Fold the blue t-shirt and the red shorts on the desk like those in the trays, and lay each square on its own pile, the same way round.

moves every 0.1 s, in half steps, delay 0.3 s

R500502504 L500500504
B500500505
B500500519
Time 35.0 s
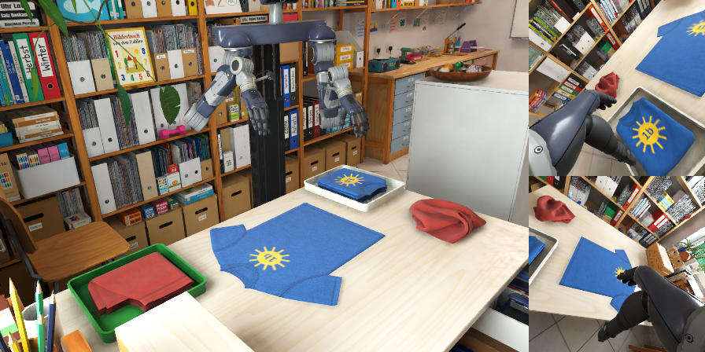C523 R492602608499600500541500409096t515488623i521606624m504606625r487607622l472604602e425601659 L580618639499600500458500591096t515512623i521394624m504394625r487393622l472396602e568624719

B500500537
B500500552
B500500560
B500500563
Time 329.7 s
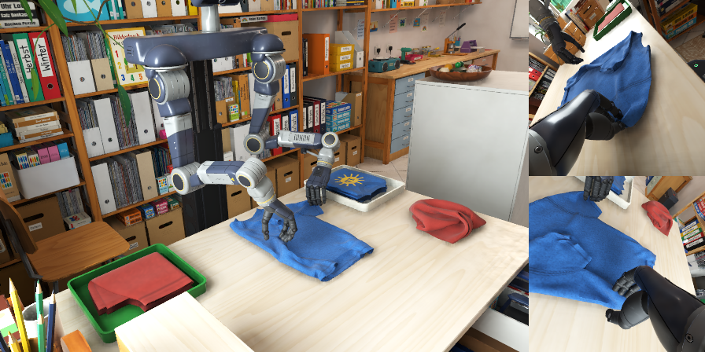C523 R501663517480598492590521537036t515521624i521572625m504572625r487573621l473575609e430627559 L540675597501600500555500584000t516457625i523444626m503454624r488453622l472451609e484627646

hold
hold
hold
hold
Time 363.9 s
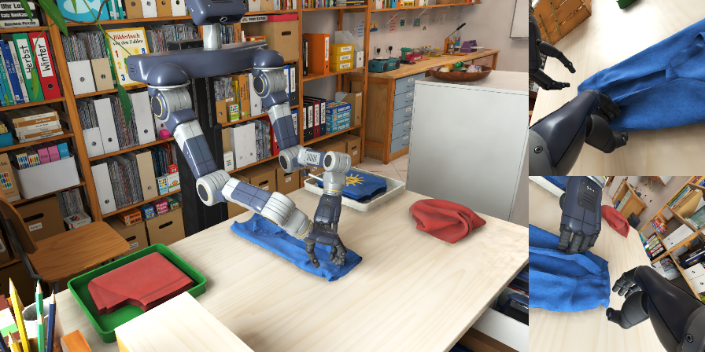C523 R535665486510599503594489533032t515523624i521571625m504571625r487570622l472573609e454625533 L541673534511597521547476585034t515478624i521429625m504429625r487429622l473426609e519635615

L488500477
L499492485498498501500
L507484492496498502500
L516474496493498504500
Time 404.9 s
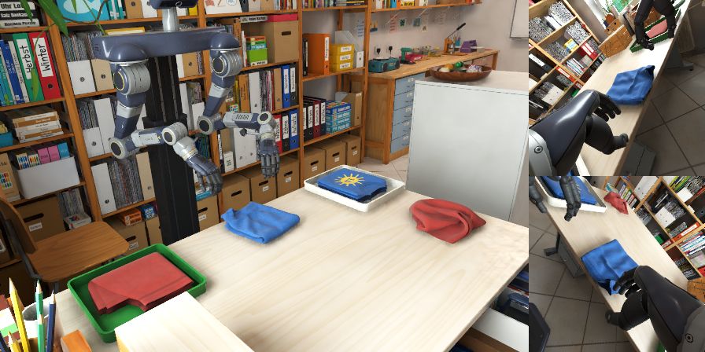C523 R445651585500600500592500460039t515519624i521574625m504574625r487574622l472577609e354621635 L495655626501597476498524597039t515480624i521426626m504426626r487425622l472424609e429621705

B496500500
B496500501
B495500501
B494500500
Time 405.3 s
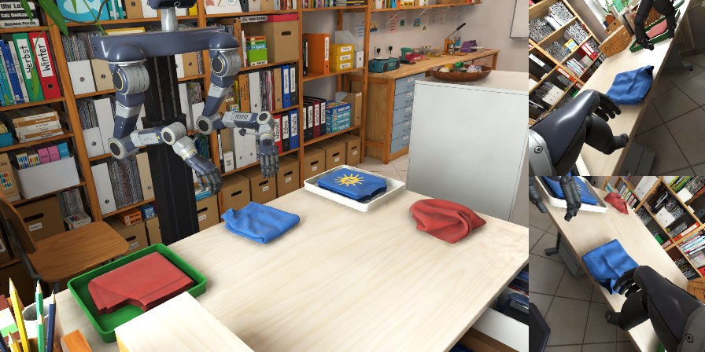C523 R444651586500600500592500460039t515519624i521574625m504574625r487574622l472577609e353621635 L494655627501597476498524597039t515480624i521426626m504426626r487425622l472424609e429621705

B494500500
B494500500
B493500499
B493500498
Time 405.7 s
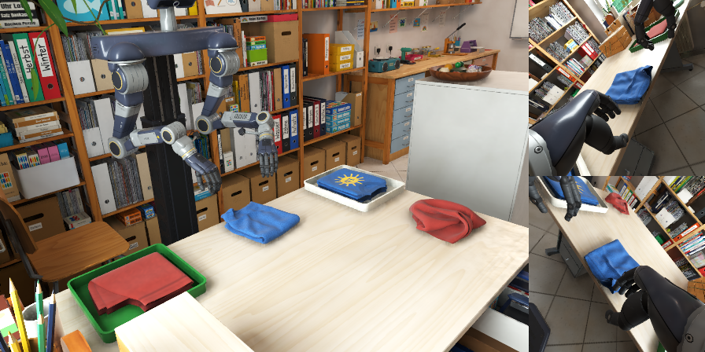C523 R443651587500600500592500461039t515519624i521574625m504574625r487574622l472577609e353621636 L493655628501597475498525597039t515480624i521426626m504426626r487425622l472424609e428621706

B494501498
B495501499
B496500499
B498499500
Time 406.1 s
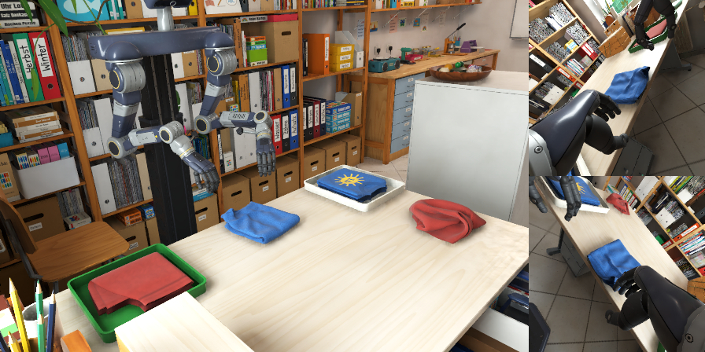C523 R441651589500600500592500461039t515519624i521574625m504574625r487574622l472577609e352622637 L491655630501597475498525597039t515480624i521426626m504426626r487425622l472424609e427622707

B499500500
hold
hold
hold
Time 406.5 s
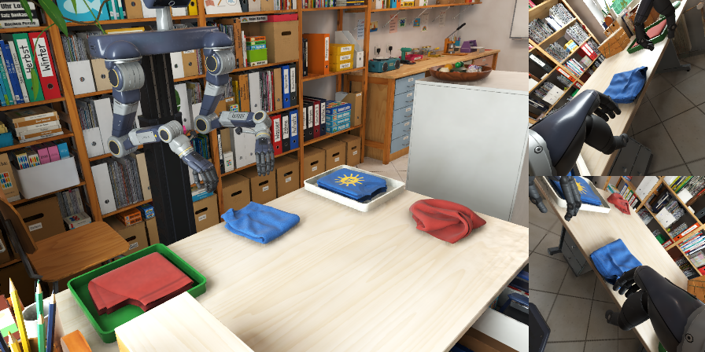C523 R439651591500600500592500460039t515519624i521574625m504574625r487574622l472577609e351623638 L490655633501597475498525597039t515480624i521426626m504426626r487425622l472424609e427622709

hold
hold
hold
hold
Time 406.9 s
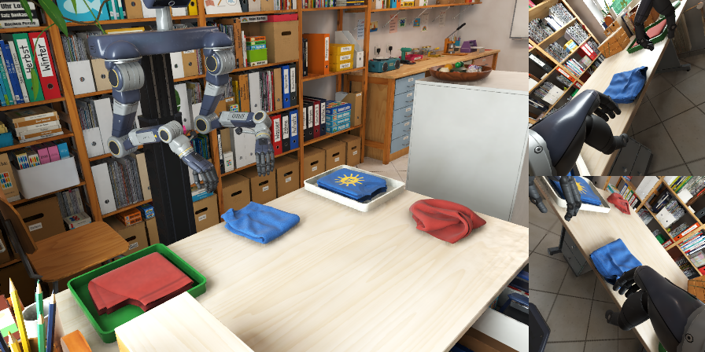C523 R440651591500600500592500460039t515519624i521574625m504574625r487574622l472577609e352623638 L490656632501597475498525597039t515480624i521426626m504426626r487425622l472424609e427622709

hold
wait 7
B501500500
B503500500
B505500500
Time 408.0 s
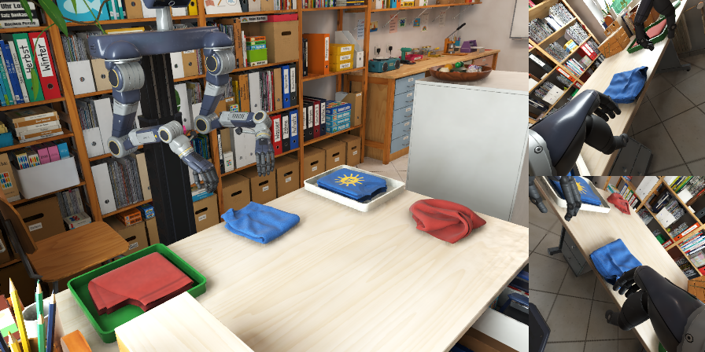C523 R440651591500600500592500460039t515519624i521574625m504574625r487574622l472577609e352623638 L490656632501597475498525597039t515480624i521426626m504426626r487425622l472424609e427622709

B505500500
B504500500
R497502504499500498500 L496502502 B498500500
R496502505497498495500 L492502502496498500500
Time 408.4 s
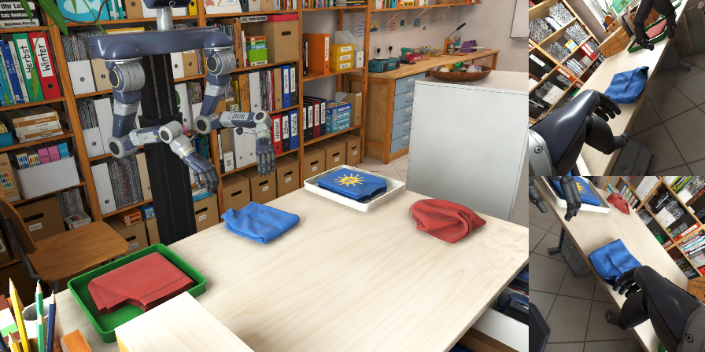C523 R441652590500600500592500460039t515519624i521574625m504574625r487574622l472577609e352623637 L491656631501597475498525597039t515480624i521426626m504426626r487425622l472424609e428622708

R491504505494496489500 L484504500491494500500
R490510498493494483500 L480508493488492499500
R493518488492492481500 L481514481488490499500
R498522483491492480500 L481516476488488499500
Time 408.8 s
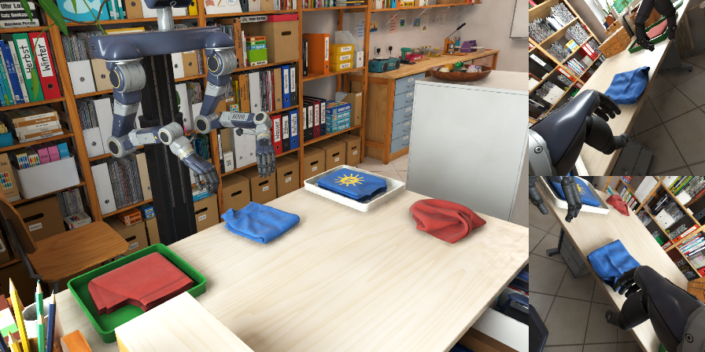C523 R441652590503600499592497462039t515519624i521574625m504574625r487574622l472577609e351622638 L490656630501596474497526596039t515480624i521426626m504426626r487425622l472424609e427622708

R500522487493492479500 L479518477488488499500
R500522491493492479500 L478518480487490498500
R501522493493494479500 L478518480487490498500
R505524493493494479500 L478522480487490498500
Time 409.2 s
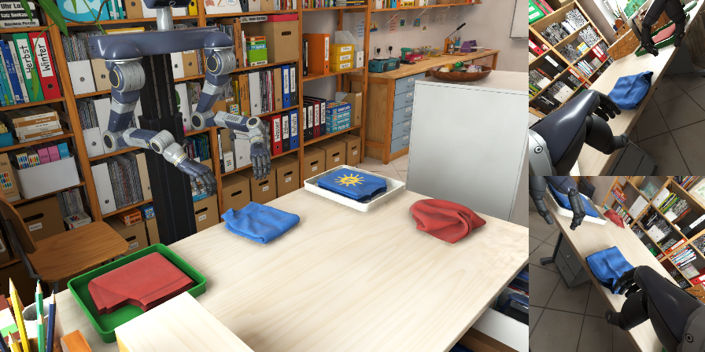C523 R439655587517598494593482467039t515519624i521574625m504574625r487574622l472577609e346618644 L485658626504594466489534593039t515480624i521426626m504426626r487425622l472424609e422619713

R507528492493492479500 L481524476486490499500
R510532488493492479500 L482526471486488499500
R513534486493494479500 L486530469487488498500
R517534484495494478500 L487532468488490495500
